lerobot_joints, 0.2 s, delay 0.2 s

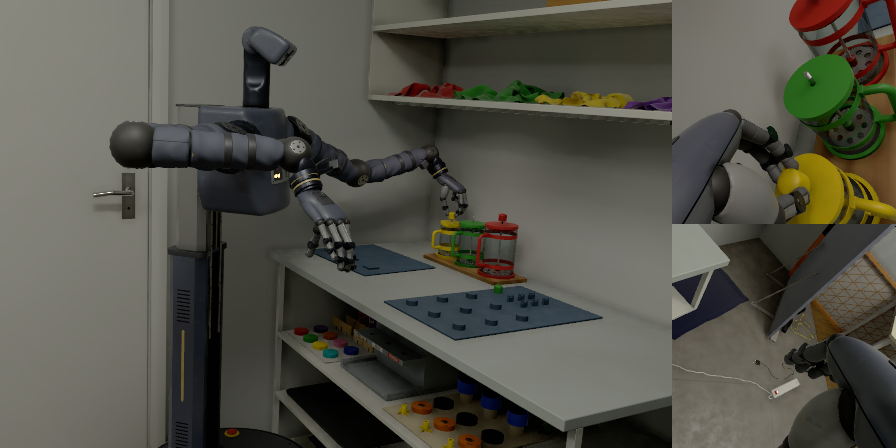R joints 68 101 -67 133 -120 72 -111, 398 -443 239, 0 0 -100, 87 -50 0, 96, tips 15 -12 123, 21 106 124, 4 106 125, -13 107 122, -28 104 102. L joints 42 56 15 43 57 -83 -56, 511 692 170, 2 1 -100, -98 19 -2, 15, tips 22 -33 123, 24 -63 125, 5 -61 124, -10 -43 56, -22 -41 51. Torso joints 721. Base. Camera 771 -1751 565, -26 95 -19, 96 28 5
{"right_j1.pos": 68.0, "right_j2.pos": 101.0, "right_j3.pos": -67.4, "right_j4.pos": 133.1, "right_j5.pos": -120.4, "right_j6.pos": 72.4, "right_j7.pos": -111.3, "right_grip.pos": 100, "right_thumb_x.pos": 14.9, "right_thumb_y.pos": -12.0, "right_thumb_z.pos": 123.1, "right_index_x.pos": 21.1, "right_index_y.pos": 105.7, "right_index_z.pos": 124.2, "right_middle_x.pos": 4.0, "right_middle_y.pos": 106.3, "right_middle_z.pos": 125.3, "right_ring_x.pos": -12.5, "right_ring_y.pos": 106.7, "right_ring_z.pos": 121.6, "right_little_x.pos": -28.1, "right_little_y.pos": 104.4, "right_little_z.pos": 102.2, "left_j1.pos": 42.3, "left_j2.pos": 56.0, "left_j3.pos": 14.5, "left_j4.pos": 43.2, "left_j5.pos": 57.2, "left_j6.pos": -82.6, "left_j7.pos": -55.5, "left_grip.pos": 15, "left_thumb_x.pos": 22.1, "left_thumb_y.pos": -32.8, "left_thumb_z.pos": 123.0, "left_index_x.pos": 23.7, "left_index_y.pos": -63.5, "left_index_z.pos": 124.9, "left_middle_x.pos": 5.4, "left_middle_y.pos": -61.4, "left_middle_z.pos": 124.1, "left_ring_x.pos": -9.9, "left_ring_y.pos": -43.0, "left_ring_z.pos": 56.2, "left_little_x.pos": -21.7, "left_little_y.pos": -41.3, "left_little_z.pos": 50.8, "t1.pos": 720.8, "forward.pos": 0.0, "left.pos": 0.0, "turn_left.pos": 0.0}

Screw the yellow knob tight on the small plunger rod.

{"right_j1.pos": 68.1, "right_j2.pos": 100.1, "right_j3.pos": -67.0, "right_j4.pos": 133.0, "right_j5.pos": -120.4, "right_j6.pos": 73.5, "right_j7.pos": -111.1, "right_grip.pos": 100, "right_thumb_x.pos": 14.9, "right_thumb_y.pos": -12.0, "right_thumb_z.pos": 123.1, "right_index_x.pos": 21.1, "right_index_y.pos": 105.6, "right_index_z.pos": 124.3, "right_middle_x.pos": 3.9, "right_middle_y.pos": 106.3, "right_middle_z.pos": 125.3, "right_ring_x.pos": -12.6, "right_ring_y.pos": 106.7, "right_ring_z.pos": 121.6, "right_little_x.pos": -28.2, "right_little_y.pos": 104.3, "right_little_z.pos": 102.2, "left_j1.pos": 35.9, "left_j2.pos": 54.7, "left_j3.pos": 16.9, "left_j4.pos": 49.1, "left_j5.pos": 54.8, "left_j6.pos": -79.0, "left_j7.pos": -44.9, "left_grip.pos": 0, "left_thumb_x.pos": 19.3, "left_thumb_y.pos": -64.1, "left_thumb_z.pos": 108.4, "left_index_x.pos": 21.2, "left_index_y.pos": -46.3, "left_index_z.pos": 118.7, "left_middle_x.pos": 5.8, "left_middle_y.pos": -47.0, "left_middle_z.pos": 117.6, "left_ring_x.pos": -10.1, "left_ring_y.pos": -42.8, "left_ring_z.pos": 56.1, "left_little_x.pos": -21.3, "left_little_y.pos": -41.3, "left_little_z.pos": 50.7, "t1.pos": 720.1, "forward.pos": 0.0, "left.pos": 0.0, "turn_left.pos": 0.0}
